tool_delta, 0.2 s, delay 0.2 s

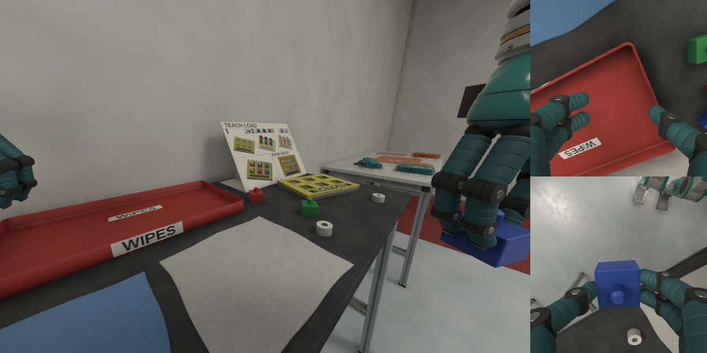R 223 90 159, -1 100 1, -97 -1 -24, 38, tips 0 -28 145, 12 27 147, -12 27 146. L -406 89 230, -6 100 7, -97 -4 -23, 61, tips 0 40 145, 12 -38 146, -12 -38 146. Base. Head 5 15. Camera 236, 0 26 97, 100 0 0

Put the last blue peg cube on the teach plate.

R500500500500500500485t500520494i500484496m500486496 L479554516497499470501t500500500i500500500m500500500 B500500500
